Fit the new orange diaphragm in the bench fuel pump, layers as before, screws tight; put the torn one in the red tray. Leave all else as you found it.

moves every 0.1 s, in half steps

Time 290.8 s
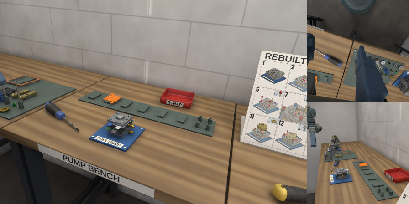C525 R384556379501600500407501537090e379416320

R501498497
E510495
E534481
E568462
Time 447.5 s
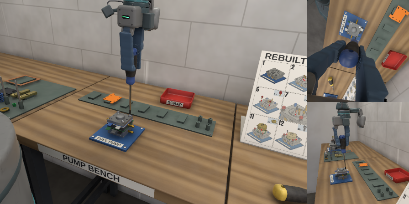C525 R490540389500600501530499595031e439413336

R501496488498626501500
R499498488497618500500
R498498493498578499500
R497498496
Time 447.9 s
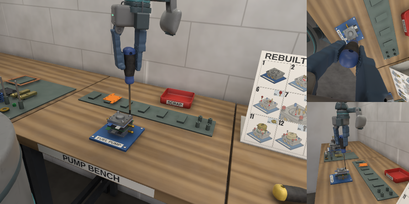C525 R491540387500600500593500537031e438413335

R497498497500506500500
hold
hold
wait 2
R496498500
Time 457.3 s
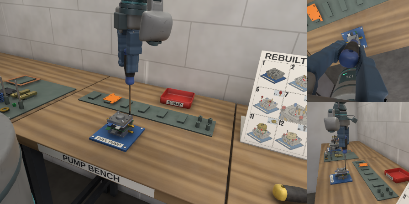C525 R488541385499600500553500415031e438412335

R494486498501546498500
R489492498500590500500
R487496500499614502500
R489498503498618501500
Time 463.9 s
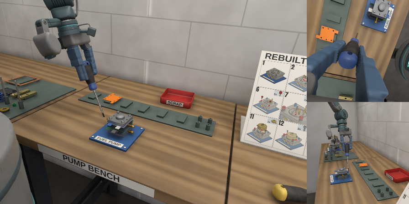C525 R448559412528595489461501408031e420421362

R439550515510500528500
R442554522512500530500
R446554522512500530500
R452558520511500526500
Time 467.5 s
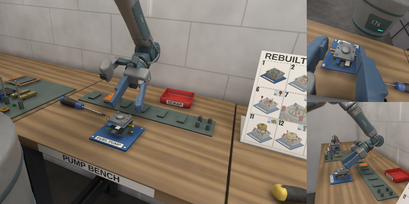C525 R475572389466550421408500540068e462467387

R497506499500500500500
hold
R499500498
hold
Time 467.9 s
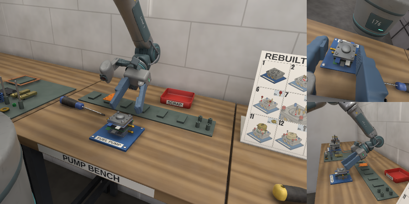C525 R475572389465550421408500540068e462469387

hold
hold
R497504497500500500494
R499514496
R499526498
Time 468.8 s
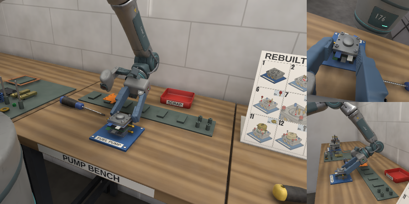C525 R475581389466550420408500539058e463475389

R499510496
hold
R499500498
R499498498
R499498498500500500496
hold
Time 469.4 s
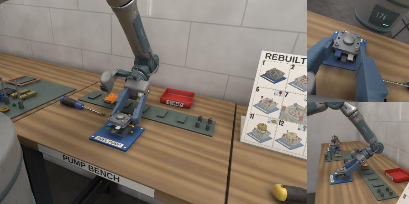C525 R475582389466550420408500539058e463476389

hold
hold
R499498498500500500490
hold
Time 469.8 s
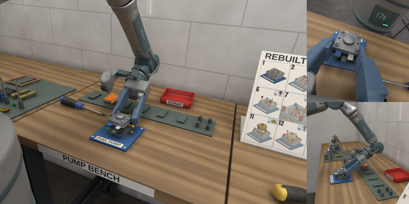C525 R475582389466550420408500539056e464476389

R499498498
R499494498
R499492498
R499490498
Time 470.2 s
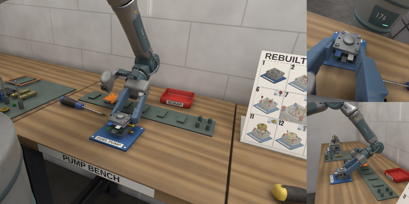C525 R475582389466550420408500539055e464475389

R499490498
R499490498
hold
hold
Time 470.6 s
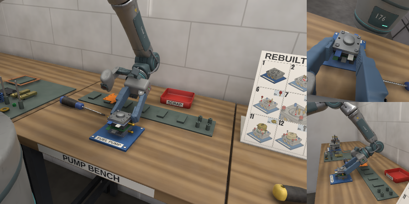C525 R475581389466550420408500539055e463474388

hold
R497494497
R497490497
R497482499
R499476498
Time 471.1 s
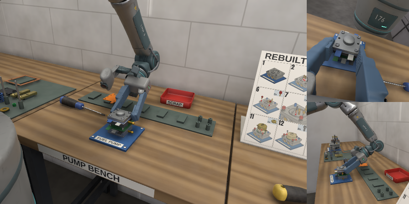C525 R475579389466550420408500539055e463473388

R499468498
R504460499500496500500
R518458502500486500500
R534464506499474498500
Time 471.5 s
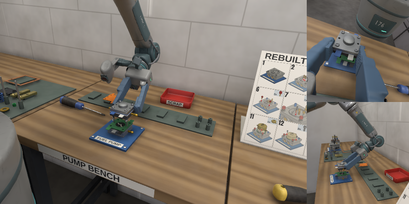C525 R478571389471550419406500533055e462468387

R554476509497458499500
R570488511498444501500
R578496513498432500500
R582498515500428498500
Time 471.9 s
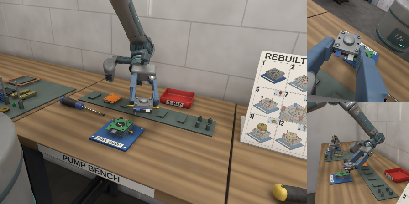C525 R493570392505550413400499494055e458468389

R579498517500426498500
R578500517500424500500
R578500519500424500500
R577500520501424498500
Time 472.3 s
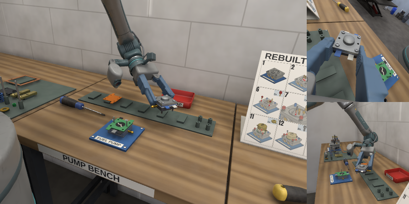C525 R509570396547550427417499445055e452463390

R577498521501426498500
R573502522498428499500
R566508521500438500500
R553518519500450500500
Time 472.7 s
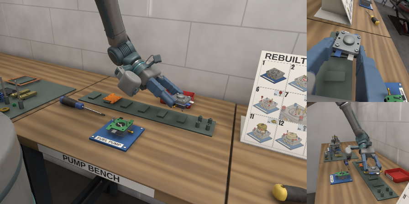C525 R524571401575550456451498413055e451457386

R536526512500466500500
R520534506500482500500
R510534505
R505528502502498499500
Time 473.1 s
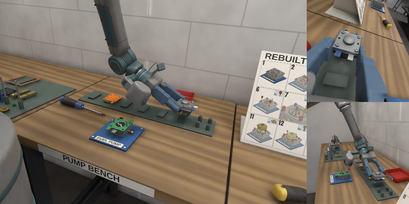C525 R528578403579550465461498408055e455460387

R501518497
R499506496
R497500499
R497500499
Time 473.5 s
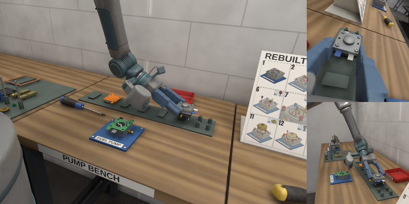C525 R528581403580550466462498408055e455462387

hold
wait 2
R497500499
R496506501
R495514504
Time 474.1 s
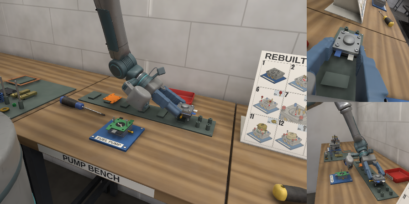C525 R528581403579550466462498408055e456463388

R495518504
R494516502
R496512500
R497506499
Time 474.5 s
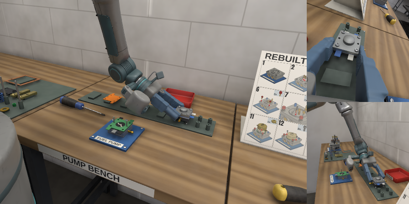C525 R528586403579550466462498408055e456466389

R498502501
hold
R497498499
hold
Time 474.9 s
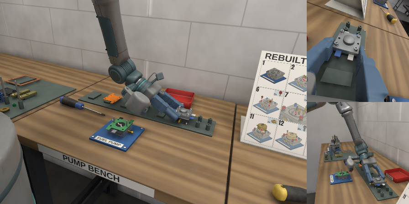C525 R528586404579550466462498408055e456467390

hold
hold
hold
R497498499500500500510
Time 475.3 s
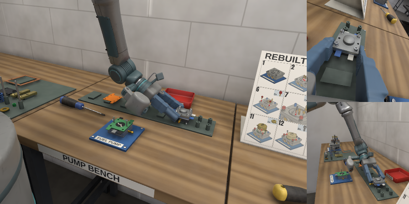C525 R528587403579550466462498408055e456467390

R497500497500500500508
hold
R499494496
R499486496
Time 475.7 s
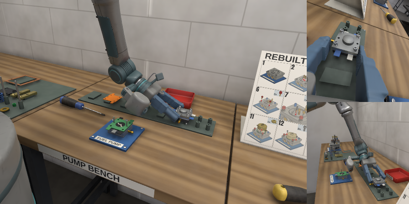C525 R527586403579550466462498408063e456467390

R497470497
R494454496502504499495
R479444490505518509500
R459444482510534520500
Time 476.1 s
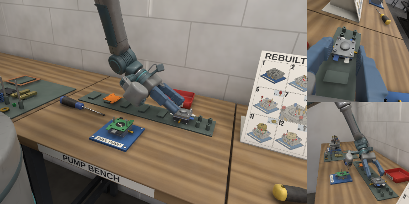C525 R525578402575554461455499411058e454460387

R431458471520556531500
R407476465529574539500
R393492466539586544500
R388502469547590541500
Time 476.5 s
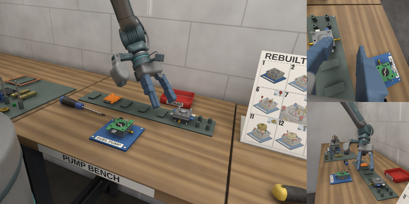C525 R507573395533579448417498445058e453449379

R389504471553592533500
R392504474555590525500
R397502477558590516500
R403502478557588509500
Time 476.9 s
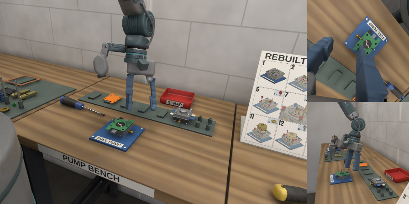C525 R486575390494597475400495503058e455435365

R415504480552578504500
R433506485542564499500
R461508490526542499500
R482506495512520498500
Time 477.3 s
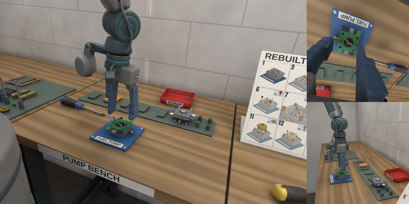C525 R475576387491600503408490538058e452426354

R495504498
hold
hold
hold
hold
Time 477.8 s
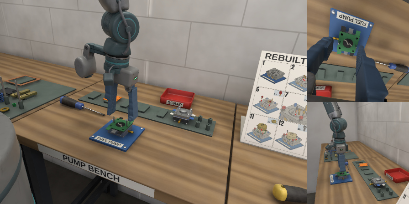C525 R474577387491600504408490539058e452426354

R497510499
R496522500501500502500
R496532500
R495536498
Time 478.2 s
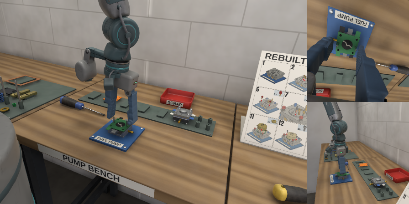C525 R474581387490599504409489539058e454429356

R497530497
R497518497
R499506498
R499502498
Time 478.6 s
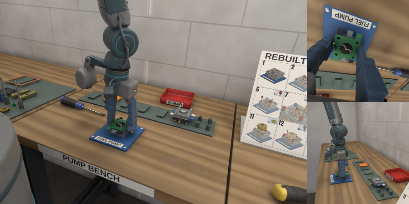C525 R474585387490599504409489539058e457432359

hold
hold
R497498499502500499495
hold
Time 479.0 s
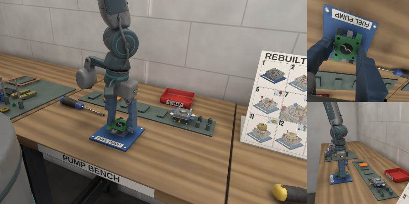C525 R474586387490599504409489539058e457432359

hold
hold
R497496499
R497492499
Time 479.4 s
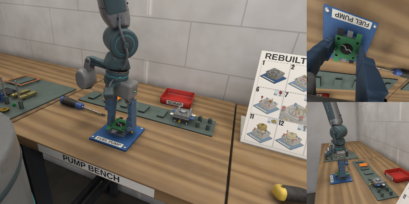C525 R474586387490599505409489539055e457432359

R497486499
R499472498
R499460498
R497460499
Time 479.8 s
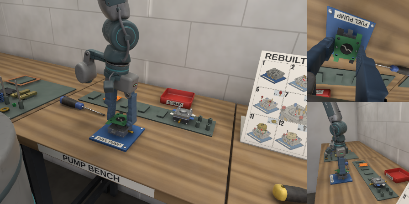C525 R474580387490599505409489539055e455429356

R497468497
R497480499
hold
hold
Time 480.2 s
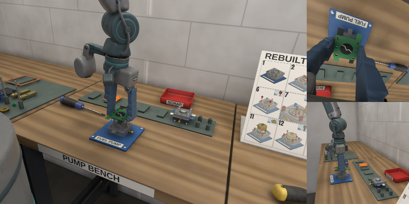C525 R474577387490599505409489539055e452426353

hold
hold
R504496516
R514496538
R527500569
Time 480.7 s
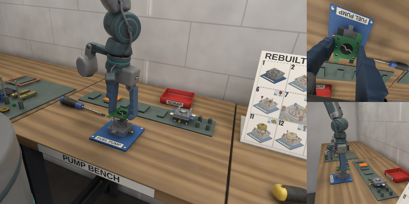C525 R476577391490599505409489539055e453427355

R537504593
R540510607
R540516607
R537522599
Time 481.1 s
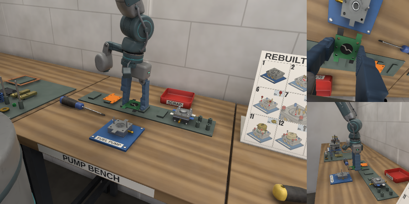C525 R484579411490599504409489539055e456436365

R535526589
R526532567
R516536543
R507530521
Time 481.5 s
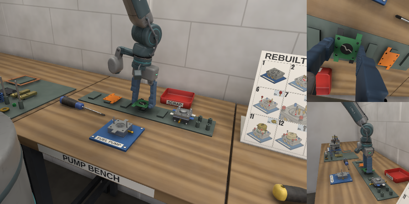C525 R490586426490599504409489539055e460447374

R503520507
R501512502
hold
R497500499
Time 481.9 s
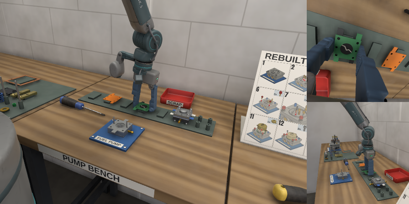C525 R490590427490599505409489539055e461450376

hold
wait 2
R497498499500500500504
hold
hold
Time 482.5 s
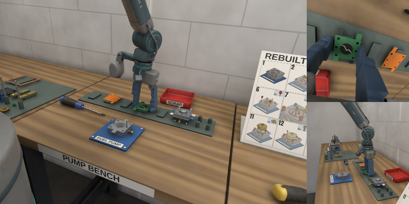C525 R490590427490599504409490539059e461450376

R497498499
hold
R496496500
R496490500
R497480499
R495464493
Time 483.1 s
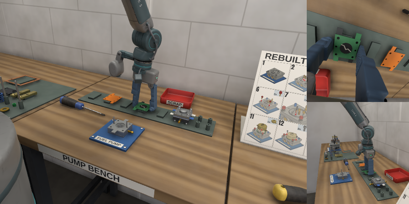C525 R490588427490599504409489539059e460449375

R490446482
R481438460
R473440435
R464456415
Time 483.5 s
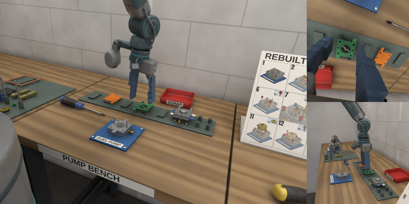C525 R487577420491599505409490539059e456438368

R459476402
R456492395498500501500
R455498393
R459502402
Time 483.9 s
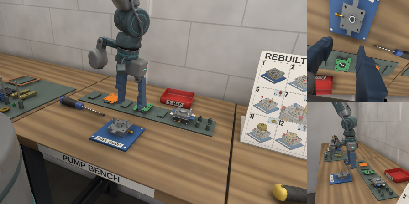C525 R480574402491599505409489539059e452428357

R466506419
R477508447
R488508472
R494506490
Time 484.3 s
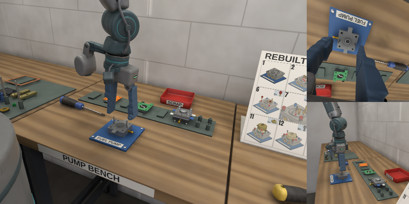C525 R474576387490599505409489539059e452425353

hold
hold
hold
R495496513
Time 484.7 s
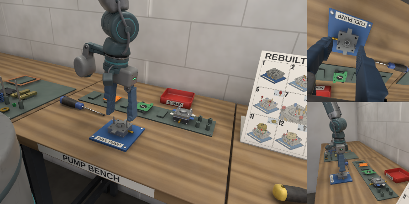C525 R474576387490599504409489539059e452426353

R490492532
R479488563
R471486590
R467490607
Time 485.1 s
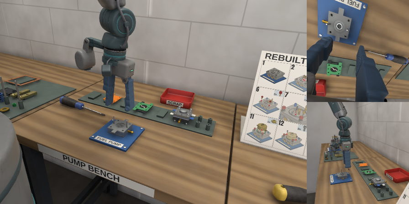C525 R470575402491599504409490539059e448427358

R464494611500500500500
R466496610
R466496610
R468502609
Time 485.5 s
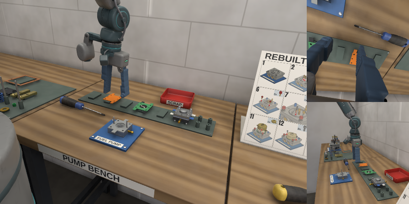C525 R463574425491600503409490539059e443433369

R468508605
R473518590
R479524569
R488522538
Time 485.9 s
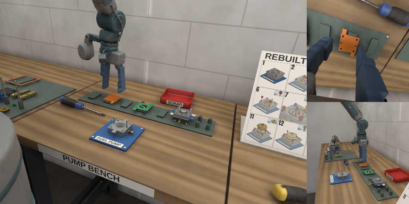C525 R458579442491600503409490539059e440441380

R495512515
R499504503
hold
hold
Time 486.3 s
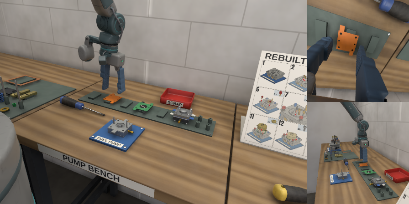C525 R458580443491599504409490539059e440443382

hold
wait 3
R501498497
hold
R501496497
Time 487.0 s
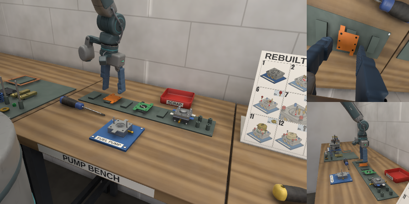C525 R458580443491599504409490539059e440443382

hold
hold
R498510496
R498522496
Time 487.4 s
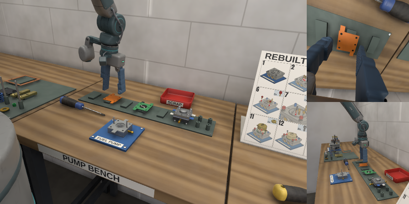C525 R458582443491599504409490539059e440444382

R498534496
R498538496500498500500
R498532496
R499520498
